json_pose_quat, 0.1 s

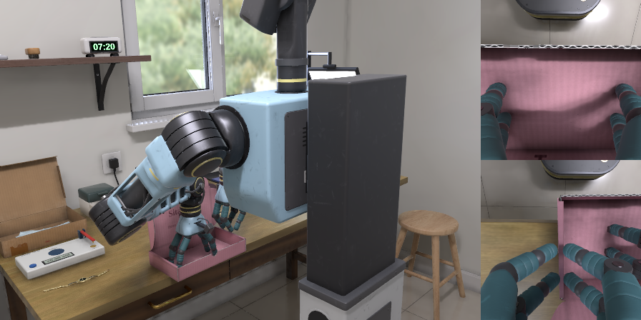R 414 -127 64, 0 4 -100, -1 100 4, 5, tips 19 -11 131, 19 10 131, -19 11 131, -19 -9 131. L 404 21 14, 0 0 -100, -1 100 0, 112, tips 19 66 131, 19 -66 131, -19 -66 131, -19 66 131. Base. Camera -535 674 584, 72 -65 -25, -67 -74 -3
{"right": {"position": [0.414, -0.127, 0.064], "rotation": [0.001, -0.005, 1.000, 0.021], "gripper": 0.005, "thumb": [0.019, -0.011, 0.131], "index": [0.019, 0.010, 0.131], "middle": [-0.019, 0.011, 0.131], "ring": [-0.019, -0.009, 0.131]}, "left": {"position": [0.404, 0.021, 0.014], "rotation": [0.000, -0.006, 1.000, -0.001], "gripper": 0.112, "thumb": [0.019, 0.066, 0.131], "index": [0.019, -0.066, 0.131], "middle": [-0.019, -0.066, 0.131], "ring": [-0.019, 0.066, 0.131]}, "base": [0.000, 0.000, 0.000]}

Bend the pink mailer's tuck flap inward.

{"right": {"position": [0.413, -0.143, 0.084], "rotation": [0.055, -0.089, 0.991, 0.081], "gripper": 0.024, "thumb": [0.019, -0.020, 0.130], "index": [0.019, 0.020, 0.131], "middle": [-0.019, 0.021, 0.131], "ring": [-0.019, -0.020, 0.131]}, "left": {"position": [0.404, 0.022, 0.005], "rotation": [0.000, -0.006, 1.000, 0.000], "gripper": 0.101, "thumb": [0.019, 0.063, 0.133], "index": [0.019, -0.061, 0.134], "middle": [-0.019, -0.062, 0.132], "ring": [-0.019, 0.061, 0.133]}}
